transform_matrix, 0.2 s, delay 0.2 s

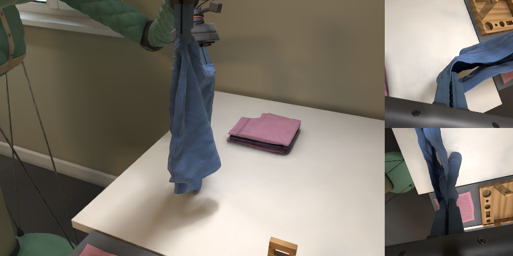R 699 -81 438, -1 -5 -100, 99 -16 0, 2. L 704 102 306, 42 -43 -80, -61 -78 10, 2. Base. Camera 903 -763 622, -23 85 -47, 96 26 0
right matrix: 0.164 0.986 -0.012 0.699 0.985 -0.164 -0.049 -0.081 -0.050 -0.004 -0.999 0.438; gripper: 0.002
left matrix: 0.672 -0.612 0.417 0.704 -0.449 -0.785 -0.427 0.102 0.588 0.100 -0.803 0.306; gripper: 0.002
base: 0.000 0.000 0.000

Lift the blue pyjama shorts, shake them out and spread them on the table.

right matrix: 0.163 0.987 -0.008 0.685 0.986 -0.164 -0.035 -0.079 -0.036 -0.002 -0.999 0.435; gripper: 0.005
left matrix: 0.547 -0.789 0.280 0.699 -0.690 -0.614 -0.383 0.124 0.474 0.016 -0.880 0.334; gripper: 0.000
